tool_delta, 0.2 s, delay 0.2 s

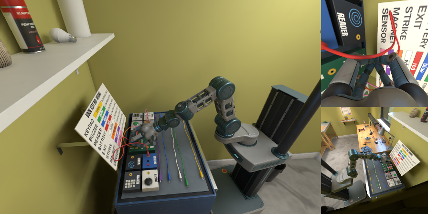R -163 614 580, -83 55 -6, -44 -60 67, 6, tips 0 -13 156, 13 0 156, 0 13 157, -13 0 157. Base. Camera 1676, -1 55 83, 100 1 0

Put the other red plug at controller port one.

R486485504498502500494t500525483i463500470m500461468r539500468
